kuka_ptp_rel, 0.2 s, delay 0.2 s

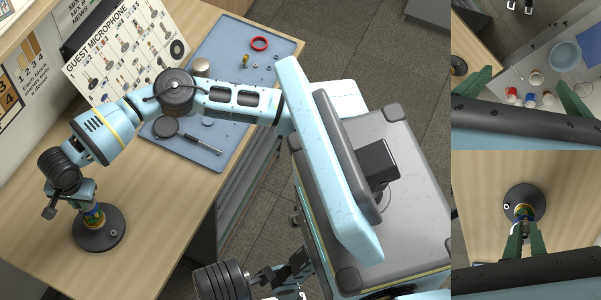R joints 108 27 -107 56 103 -83 139, 604 -268 201, 0 -1 -100, 93 -37 0, 14. L joints 120 33 -68 107 -61 115 -96, 337 143 454, 0 0 -100, 0 100 0, 110. Torso joints 511. Base. Camera 388 359 1464, -12 -48 -87, -97 24 1

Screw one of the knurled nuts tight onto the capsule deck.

R: PTP_REL {A1 0.03, A2 0.06, A3 0.03, A4 0.15, A5 -0.04, A6 -0.01, A7 0.09}
R: GRIP(0.2)
L: PTP_REL {A1 0.02, A2 0.03, A3 0.03, A4 0.06, A5 0.04, A6 0.00, A7 0.04}
